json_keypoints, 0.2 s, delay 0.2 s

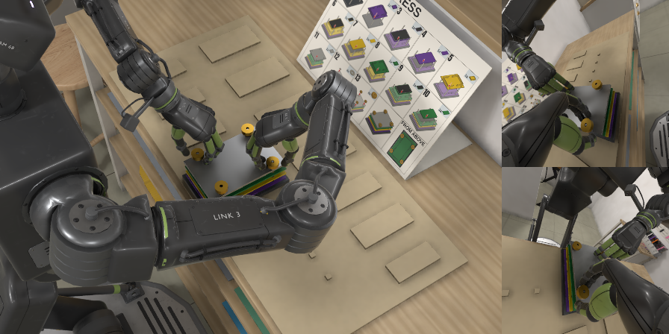R 453 -46 91, 0 1 -100, -84 54 0, 30, tips 15 24 124, 24 69 126, 7 70 125, -10 41 66, -21 39 60. L 330 53 91, 0 0 -100, -67 75 0, 30, tips 15 -24 125, 24 -69 125, 6 -69 125, -10 -40 66, -21 -39 59. Base. Camera 3 -709 1191, 30 50 -81, 86 -52 0
{"right": {"points": [452.5, -46.5, 211.1, 473.8, -59.3, 91.1, 431.8, -32.2, 91.2], "thumb": [14.7, 24.2, 124.5], "index": [23.7, 69.1, 125.7], "middle": [6.6, 69.5, 125.5], "ring": [-9.9, 40.7, 65.9], "little": [-21.5, 38.8, 59.6]}, "left": {"points": [330.0, 52.8, 210.6, 312.8, 71.7, 90.7, 346.2, 34.3, 90.5], "thumb": [14.9, -23.8, 124.5], "index": [23.8, -69.2, 125.4], "middle": [5.8, -68.9, 125.0], "ring": [-9.8, -40.5, 65.6], "little": [-21.1, -39.1, 59.5]}, "base": [0.0, 0.0, 0.000]}

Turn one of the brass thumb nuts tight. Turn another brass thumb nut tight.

{"right": {"points": [452.6, -44.9, 210.7, 476.6, -37.0, 90.8, 429.1, -53.2, 90.7], "thumb": [14.2, 24.5, 124.4], "index": [23.7, 69.3, 125.8], "middle": [6.6, 69.6, 125.5], "ring": [-9.9, 40.0, 65.8], "little": [-21.3, 38.9, 59.8]}, "left": {"points": [329.0, 51.6, 210.5, 304.3, 49.6, 90.4, 354.5, 53.1, 90.6], "thumb": [15.6, -24.0, 124.5], "middle": [5.8, -68.9, 124.9], "ring": [-9.8, -39.8, 65.8], "little": [-20.8, -39.0, 59.4]}, "base": [0.1, 0.0, 0.000]}
